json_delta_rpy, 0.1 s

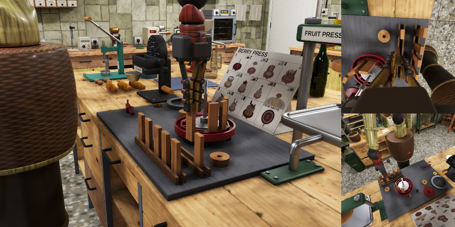R 384 -426 1004, 0 0 -100, -100 5 0, 11. Base. Camera -99 -1048 1234, 53 79 -31, 83 -56 0

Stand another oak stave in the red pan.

{"arm": {"position": {"x": 17.0, "y": 13.6, "z": 4.4}, "rotation": {"roll": -0.1, "pitch": 0.0, "yaw": 6.2}, "grip": 0.00}}
